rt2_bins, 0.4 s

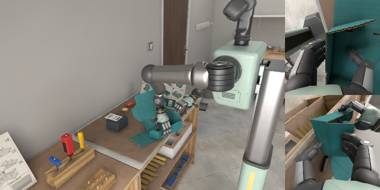R 427 -173 925, 36 72 -59, 18 57 80, 50, tips 0 -35 145, 23 34 147, 0 33 147, -23 33 147. L 439 20 859, -21 7 -97, 93 -29 -22, 44, tips 0 49 144, 23 -13 146, 0 -13 146, -23 -13 147. Base. Camera -132 1039 1654, 54 -74 -40, -82 -57 -3

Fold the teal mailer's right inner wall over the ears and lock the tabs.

0 132 147 116 100 137 128 155 128 128 128 128 128 128 128 128 128 128 128 128 128 128 128 128 128 128 172 128 128 128 128 128 128 128 128 128 128 128 128 128 128 128
